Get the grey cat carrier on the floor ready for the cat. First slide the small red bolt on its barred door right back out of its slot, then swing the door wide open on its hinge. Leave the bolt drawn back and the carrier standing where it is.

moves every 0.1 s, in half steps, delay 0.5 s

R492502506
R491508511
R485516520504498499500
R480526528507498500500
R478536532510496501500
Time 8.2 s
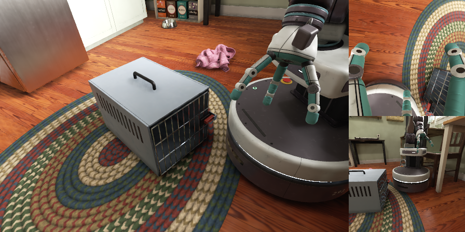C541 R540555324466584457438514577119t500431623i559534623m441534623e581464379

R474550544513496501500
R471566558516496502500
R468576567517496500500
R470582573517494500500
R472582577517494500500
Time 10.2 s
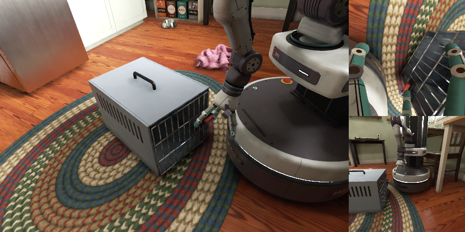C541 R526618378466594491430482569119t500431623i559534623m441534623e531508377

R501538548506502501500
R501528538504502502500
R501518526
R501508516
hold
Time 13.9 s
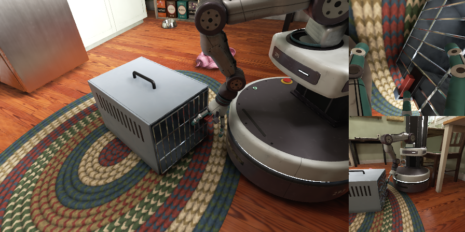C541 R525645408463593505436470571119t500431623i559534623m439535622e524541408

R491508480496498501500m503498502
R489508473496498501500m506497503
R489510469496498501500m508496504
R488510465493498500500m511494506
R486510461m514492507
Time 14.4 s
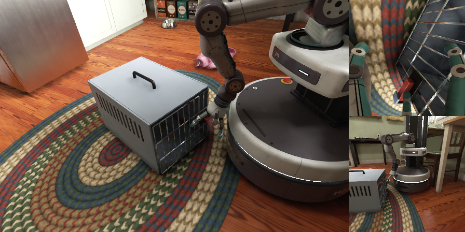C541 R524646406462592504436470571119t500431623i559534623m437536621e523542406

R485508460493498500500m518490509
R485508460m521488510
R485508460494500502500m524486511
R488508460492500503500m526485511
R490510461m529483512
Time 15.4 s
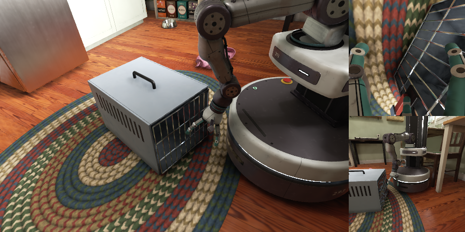C541 R519647397463593500434474570119t500431623i559534623m429541617e523540397

R502496506m492505497
hold
hold
R499502506
hold
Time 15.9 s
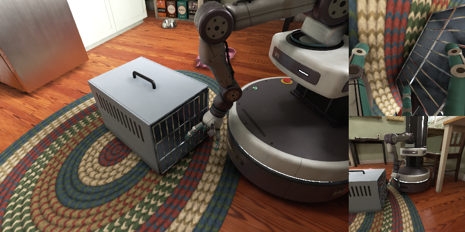C541 R518648392462592497434475571119t500431623i559534623m446531626e523541392

hold
hold
R498504508
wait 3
R502492511500500500500
R506482520502500499500
R512476535504502499500
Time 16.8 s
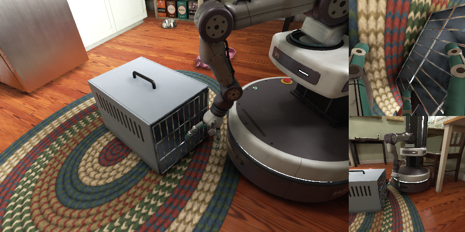C541 R519647393462592498434475571119t500431623i559534623m440534623e523541393

R517480551504502499500
R525492565507502500500
R530504569509504499500
R525514558507504500500
R518518541504502499500
R511518527
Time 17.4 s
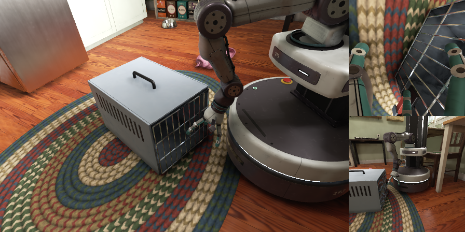C541 R520644396462593499435474571119t500431623i559534623m440534623e523538396

R505514514502500499500
R500510507
R498506504
R496504501
R493506497498500501500
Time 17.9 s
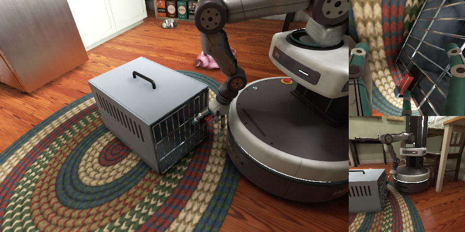C541 R526645409462592506436469571119t500431623i559534623m440534623e524541409

R493506493
R492506491497500499500m502499501
R491506487m503498501
R491506487m505497502
R490504485497498502500m507496503
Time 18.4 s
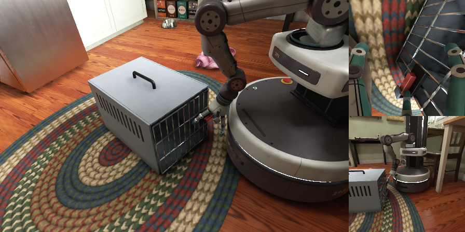C541 R526646410462592506436469570119t500431623i559534623m440535623e524542410

R488504486m509495504
R489504488m511493505
R493502493m514492507
Rm516491507
Rm518490508
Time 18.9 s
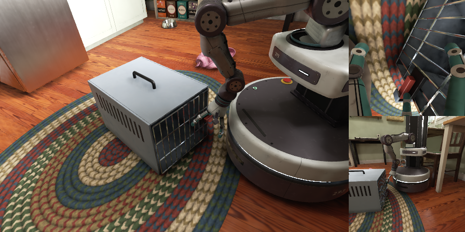C541 R525647408463593506436470571119t500431623i559534623m435538620e524542408

Rm519489508
Rm520489508
R493504490m521488508
R490506485497498499500m522487508
R488508482m523487508
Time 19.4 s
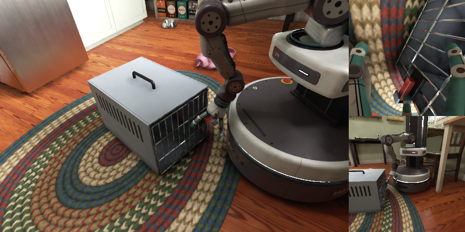C541 R524647407462592505436470571119t500431623i559534623m433539619e524542407

R487508477497496502500m524486509
R487508473m526485509
R483510468m527485509
R481510465495494503500m528484509
R479510461495494503500m530482509
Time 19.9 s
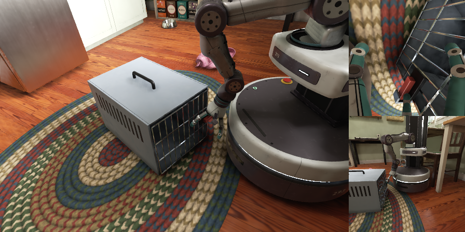C541 R524647408463593505437471572119t500431623i559534623m434538620e524542407

R478510457m532481509
R479512454495494503500m534480510
R479512454495494503500m536479510
R478510452495494503500m539478510
R477510448493494504500m541476510
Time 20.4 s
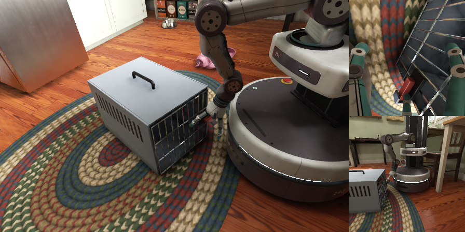C541 R523647407463593505437471572119t500431623i559534623m433539619e523542407

R478510445m543475510
R479510447m545474510
R477510448493494504500m547473510
R480512449
R480512449
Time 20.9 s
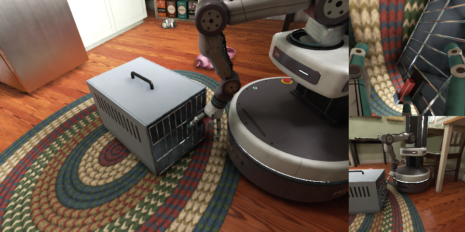C541 R521647406464593504436473572119t500431623i559534623m431540618e523541405

R481512447493492504500
R480512446
hold
hold
hold
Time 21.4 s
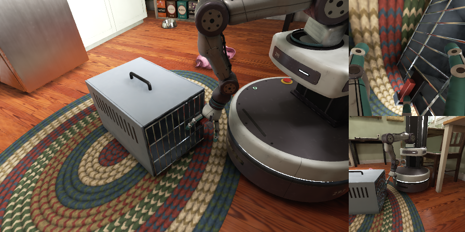C541 R519647404464593503436473572119t500431623i559534623m431540618e523540403

hold
R494500463496496505500
R500488476
R503478479498496504500
R502472484
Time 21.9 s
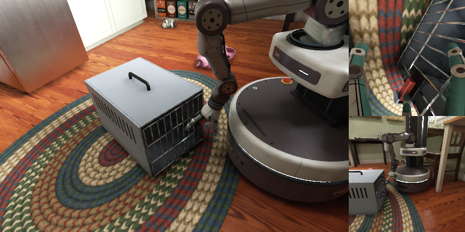C541 R518647403464593502436473572119t500431623i559534623m433539619e523539402

R499474488m493504500
R492480488m472516497
R482488483497498502500m470517495
R473496482m480512494
R470506481497498499500
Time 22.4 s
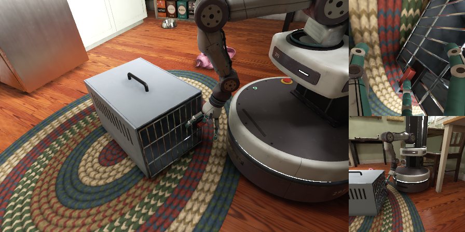C541 R519643403463593503436472571102t500431623i559534623m469518628e523537403

R472512483497498499500m495503498
R478514488
R485514496
R490510499
hold
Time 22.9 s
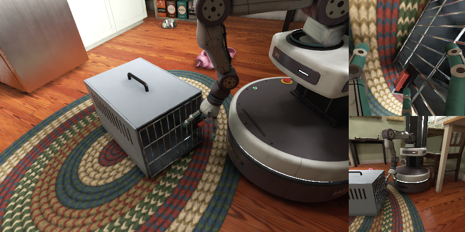C541 R515639399462592501435472571119t500431623i559534623m444532624e523532399

hold
hold
R494506499499500498500
R487510492497500499500
R486518490
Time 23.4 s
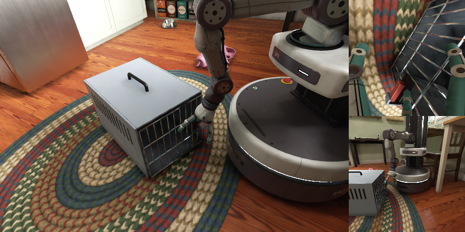C541 R511641396462592499434473571119t500431623i559534623m441534623e523533396

R489526491
R496530498
R502528506
R508518516
R512510521502500499500
R514504524
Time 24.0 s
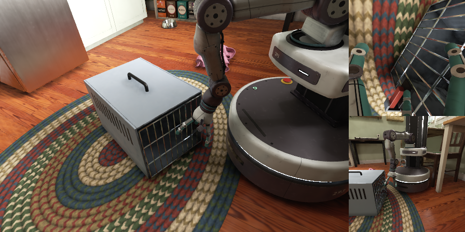C541 R509644394462592498434474571119t500431623i559534623m440535623e523535394

R517504525502502499500
R521506524m492504497
R526506521m488507495
R527508518501502497500m484509493
R524508515m480511492
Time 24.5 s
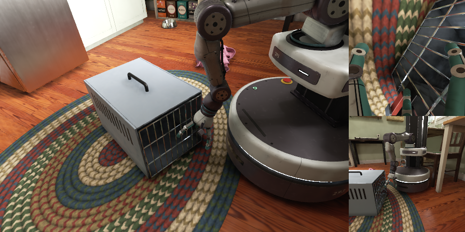C541 R510648395462592499434474570119t500431623i559534623m445532625e523540395

R521508513499504498500m478513491
R516506509m477513489
R508504502m479512489
R501500494497502499500m481511489
R493490490497502499500m484509490
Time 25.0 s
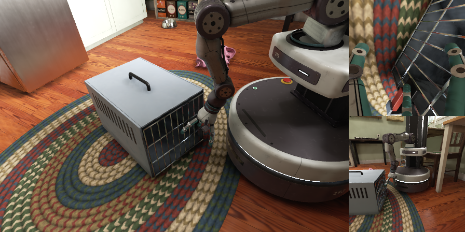C541 R514648400462592501434472569114t500431623i559534623m453527627e523540399

R492478491496502498500
R499470498m492504494
R507468507500500500500m499501499
R517476518m510495506
R527490525503502501500m512493508
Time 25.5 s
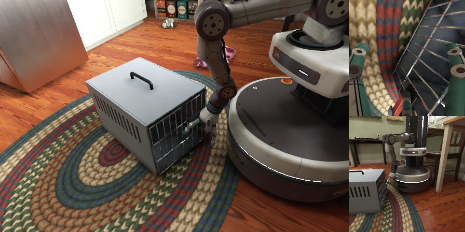C541 R516648399461592501434472570119t500431623i559534623m436537621e523541399

R532502529m510494506
R529508529502502499500
R519506521502500499500
hold
hold
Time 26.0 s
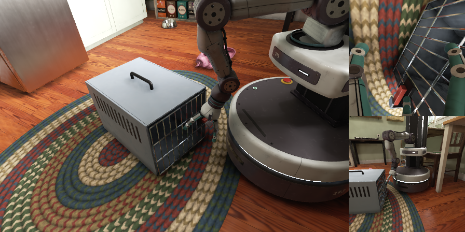C541 R517641399462592501435472571119t500431623i559534623m432539618e523535398

hold
R497510514500500500500
R495518521502500499500
R493522522
R495520518500502500500
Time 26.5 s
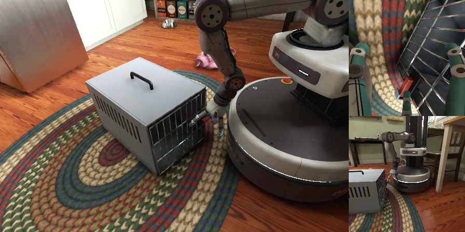C541 R523642403462592503435471571119t500431623i559534623m440535623e523537402

R497514509
R498508501
R497506495m501499501
R497506492497498499500
R497506488m503498502
R495508486m505497502
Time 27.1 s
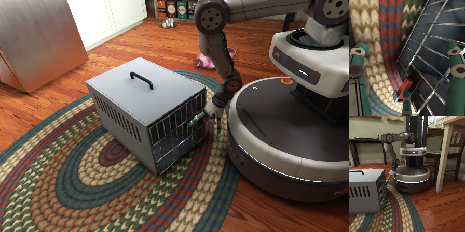C541 R521645405462592504436471571119t500431623i559534623m440535623e523540405

R495508486m507496503
R496508483496500501500m509495504
R497508481m511494505
R497508478496498501500m513492506
R497510473m516491507
